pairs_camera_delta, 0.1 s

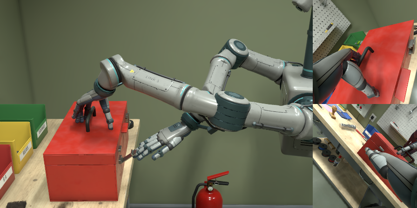R 32 183 1117, -13 93 33, -96 -3 -29, 26, tips 55 104 74, 27 140 92, 4 150 97, -18 141 93, -40 120 81. L -194 57 1163, 1 93 37, 82 21 -54, 93, tips 18 11 122, 21 -104 119, 4 -102 123, -13 -106 119, -28 -102 98. Camera 655, -1 -93 -37

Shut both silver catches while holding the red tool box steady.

R: position x=-10 y=-21 z=-8 rotation rx=-0.3 ry=+0.1 rz=+0.1 grip=+1 thumb thumb_x=+0 thumb_y=+0 thumb_z=+0 index index_x=+0 index_y=+0 index_z=+1 middle middle_x=+0 middle_y=+0 middle_z=+0 ring ring_x=+0 ring_y=+0 ring_z=+0 little little_x=+0 little_y=+0 little_z=+0 | L: position x=-5 y=+25 z=+7 rotation rx=-0.3 ry=+0.1 rz=-0.6 grip=-9 thumb thumb_x=+3 thumb_y=-9 thumb_z=+2 index index_x=+0 index_y=+0 index_z=+0 middle middle_x=+0 middle_y=-3 middle_z=+0
